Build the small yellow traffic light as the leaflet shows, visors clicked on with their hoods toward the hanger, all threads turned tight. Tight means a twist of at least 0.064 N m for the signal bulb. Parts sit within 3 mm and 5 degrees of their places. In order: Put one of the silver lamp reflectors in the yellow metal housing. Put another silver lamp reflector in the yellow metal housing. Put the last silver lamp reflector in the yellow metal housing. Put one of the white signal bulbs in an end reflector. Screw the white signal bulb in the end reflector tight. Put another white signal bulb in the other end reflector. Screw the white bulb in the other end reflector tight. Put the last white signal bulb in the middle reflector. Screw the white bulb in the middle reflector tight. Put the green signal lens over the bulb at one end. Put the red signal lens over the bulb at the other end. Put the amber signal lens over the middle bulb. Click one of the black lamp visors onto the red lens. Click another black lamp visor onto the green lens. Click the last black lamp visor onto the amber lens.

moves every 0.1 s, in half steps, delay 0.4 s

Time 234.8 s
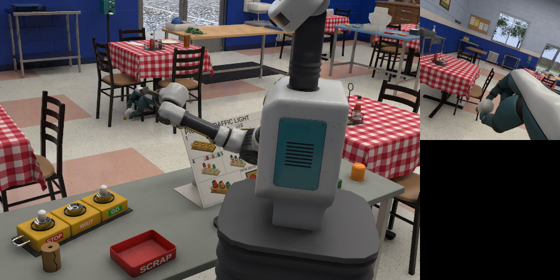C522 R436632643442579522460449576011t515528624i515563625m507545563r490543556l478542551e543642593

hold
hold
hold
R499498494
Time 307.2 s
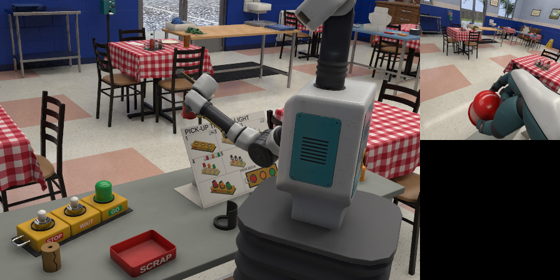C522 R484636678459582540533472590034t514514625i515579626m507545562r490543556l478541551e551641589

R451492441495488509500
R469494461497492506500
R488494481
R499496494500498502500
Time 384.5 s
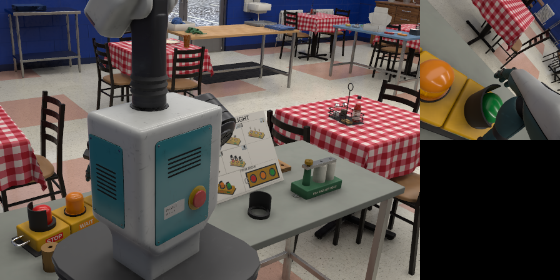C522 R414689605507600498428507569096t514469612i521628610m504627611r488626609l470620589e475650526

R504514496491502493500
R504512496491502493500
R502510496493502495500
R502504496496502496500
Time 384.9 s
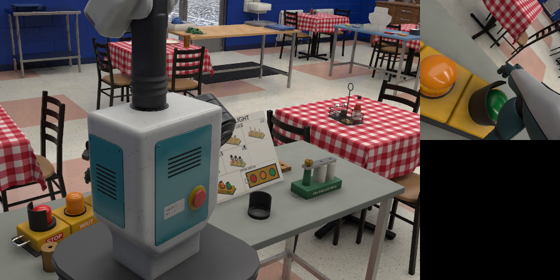C522 R415692605511599491430514570096t515464607i521629607m504630608r488631604l469625584e473649528

hold
hold
hold
R500500496
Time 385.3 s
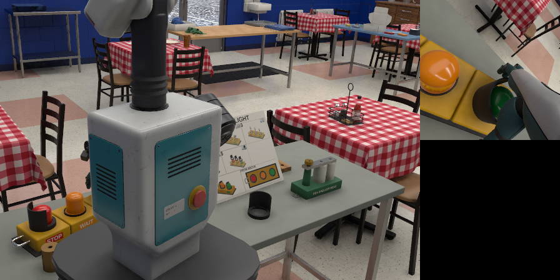C522 R416696604516598484432522569096t515464606i521629607m504630608r488631604l469625583e470646529

R500506496
R500510496
R502510498
R502512498
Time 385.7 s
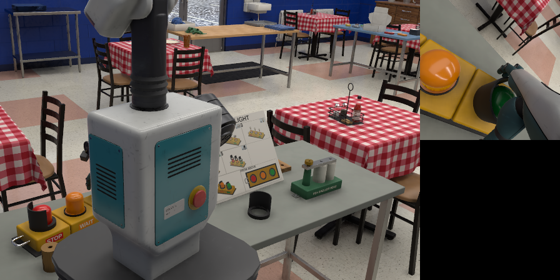C522 R416696604516597484432523570096t515464606i521629607m504630608r488631604l469625583e470646530

R502516498t501500500
R502520496
R502526496
R502530496
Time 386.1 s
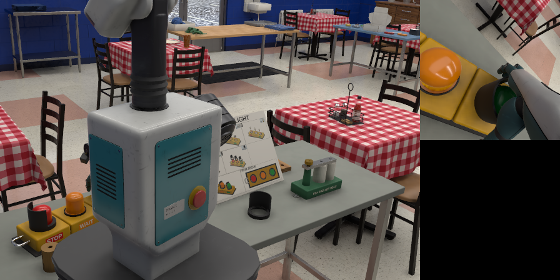C522 R416698604516598484432522570096t515464606i521630607m504630608r488631604l469625583e470646529

R502532496i501500501
R504532496
R503534494
R503536494
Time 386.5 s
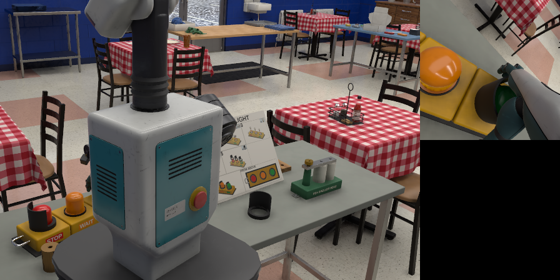C522 R416698604515598486432521570096t516463606i521630606m504630608r488631604l469625583e470646529

R503536494496500496500t499500500i499498501
hold
hold
R502512496i500498501
R500490498
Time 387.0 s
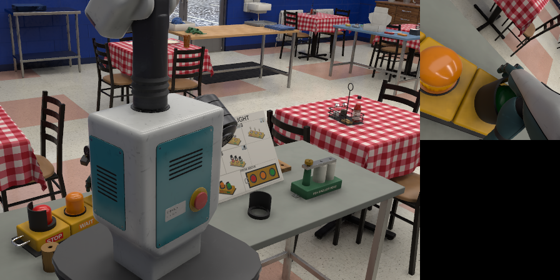C522 R416698604515598487432520570096t515463606i522631606m504630608r488631604l469625583e470646529

R500474498
R500460498
R500448496498500500500i500501500
R499446494
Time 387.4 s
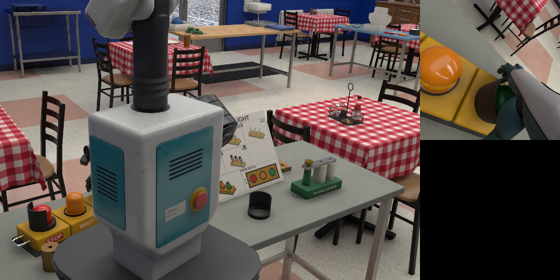C522 R416698604516598485432522570096t515463606i521629607m504630608r488631604l469625583e470646529

R502456496
R502472498
R502484498
R500492498
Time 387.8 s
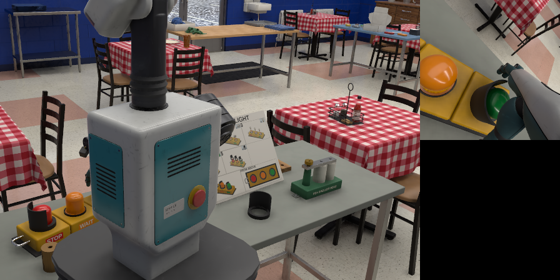C522 R416691604516597484432522570096t515463606i521629607m504630608r488631604l469625583e470646530

hold
hold
hold
R504472500500502500500t500508507i500487510m500488510r500488510l503490511
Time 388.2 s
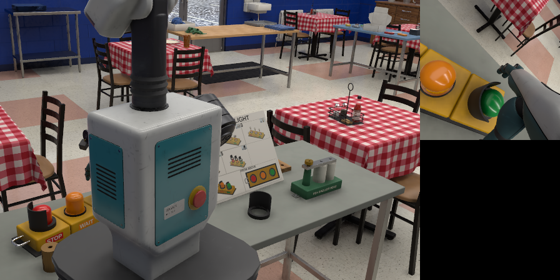C522 R416686604516597484432523570096t515463606i521630607m504630608r488631604l469625583e470645531

R509444507502508502500t500512510
R528422533505524506500i500487510m500487510r500488510l502489511
R548416555507542509500t500508506i500488508m500487508r500488508l500489509
R564408571510554513500t500506503i500488507m500487507r500487508l500489508
R569406573512558515500t500504502i500488506m500487505r500487506l500490507
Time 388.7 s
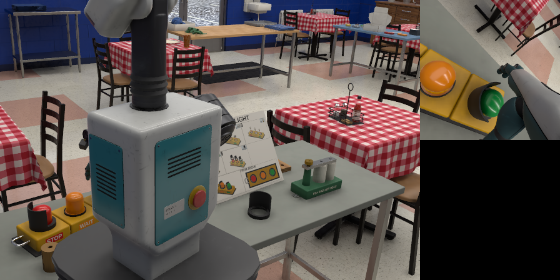C522 R416683604515597484433522570096t515467609i521624612m504625613r488626609l471621588e470645532

R568404569512556519500t500504502i500494503m500495502r500494503l500496503
R569400563514556521500t500505503i500497502m500496501r500496501l500497502
R571396556514556521500t500508505i500498501r500498500
R570394551515554523500t500508504
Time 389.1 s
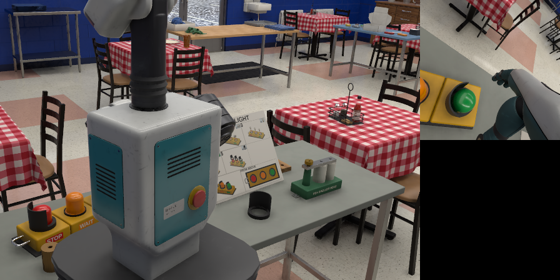C522 R424669614506599485451516586096t515477617i521611622m504611623r488612619l472609599e475642537

R570390547517554526500
R569390541517550526500t500501500i500499500
R570388534519548528500t500507502i500495501m500497500
R570386528519548530500t500502501i500501500m499500500
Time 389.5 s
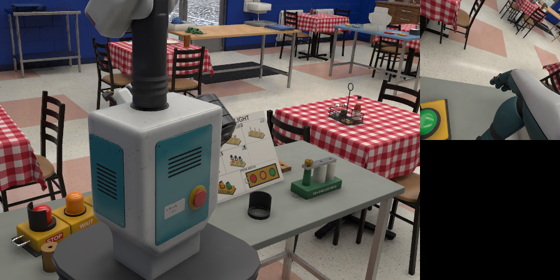C522 R439647629486599498492501600096t515485622i521604625m504604625r488604622l472603603e486637546

R571386522522548532500i500502500m500501500
R570394518520546532500m500501500
R570446514509544527500
R570510514494542521500
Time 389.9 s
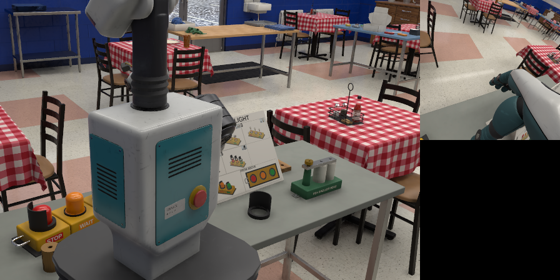C522 R453625639470594518528490596096t515490624i521600626m504602625r488604622l472603603e496631552

R566570513479536510500
R563600509470532505500
R563614501468530502500
R566614495470530501500
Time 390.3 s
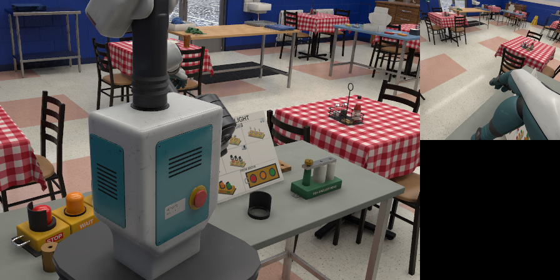C522 R465609643462585537555489583096t515491624i521602626m504603625r488604622l472603603e503627555

R571608490472532499500
R577604485473534497500
R582598481475534497500
R586596474475536497500
